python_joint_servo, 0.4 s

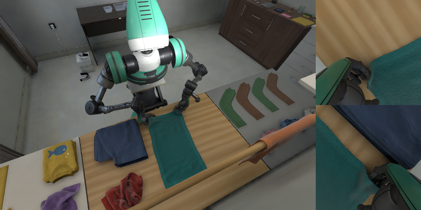R joints 22 44 -30 140 59 -105 151, 319 -83 861, 0 77 -64, 0 -64 -77, 51, tips 15 13 124, 21 80 125, 4 78 125, -13 76 122, -28 80 110. L joints 14 48 -21 142 61 -103 147, 318 118 861, 1 -77 -64, 1 -64 77, 51, tips 15 -14 124, 21 -80 125, 4 -80 126, -13 -76 122, -28 -81 110. Torso joints 227. Base. Camera 831 -265 1738, -55 25 -80, 40 92 1
right.servo_j([0.378, 0.762, -0.527, 2.443, 1.023, -1.835, 2.641])
right.gripper.move(0.051)
right.move_thumb(0.015, 0.013, 0.124)
right.move_index(0.021, 0.080, 0.125)
right.move_middle(0.004, 0.078, 0.125)
right.move_ring(-0.013, 0.076, 0.122)
right.move_little(-0.028, 0.080, 0.110)
left.servo_j([0.247, 0.843, -0.361, 2.470, 1.067, -1.803, 2.561])
left.gripper.move(0.051)
left.move_thumb(0.015, -0.014, 0.124)
left.move_index(0.021, -0.080, 0.125)
left.move_middle(0.004, -0.080, 0.126)
left.move_ring(-0.013, -0.076, 0.122)
left.move_little(-0.028, -0.081, 0.110)
torso.move(0.227)
base.move(0.000, 0.000, 0.000)

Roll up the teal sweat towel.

right.servo_j([0.389, 0.768, -0.529, 2.445, 1.030, -1.844, 2.647])
right.move_thumb(0.015, 0.014, 0.124)
right.move_index(0.021, 0.079, 0.126)
right.move_middle(0.004, 0.079, 0.125)
right.move_ring(-0.013, 0.080, 0.122)
right.move_little(-0.027, 0.082, 0.109)
left.servo_j([0.243, 0.849, -0.352, 2.470, 1.075, -1.805, 2.559])
left.move_thumb(0.015, -0.014, 0.125)
left.move_index(0.021, -0.079, 0.126)
left.move_middle(0.004, -0.079, 0.126)
left.move_ring(-0.013, -0.080, 0.121)
left.move_little(-0.027, -0.081, 0.109)
